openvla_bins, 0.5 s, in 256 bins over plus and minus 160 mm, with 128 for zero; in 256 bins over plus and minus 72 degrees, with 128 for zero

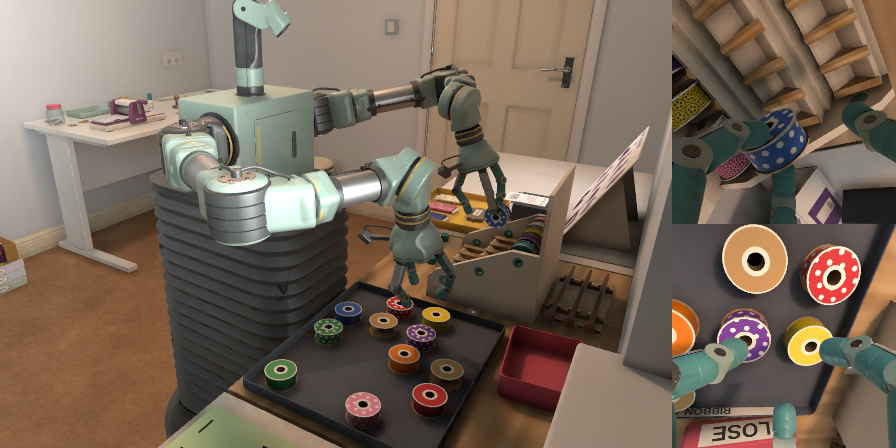R 155 122 980, 16 84 52, 74 -45 50, 56, tips 0 -37 147, 31 18 146, -31 18 146. L 347 -43 1195, 35 91 23, -77 14 62, 46, tips 0 53 147, 19 -9 148, -17 -10 148. Base. Camera 594, 1 -92 -39

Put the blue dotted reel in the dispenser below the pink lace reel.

129 154 121 118 137 145 102 128 128 128 128 128 128 128 128 128 138 149 135 130 128 126 56 128 128 128 128 128 128 128 128 128 128 128 128
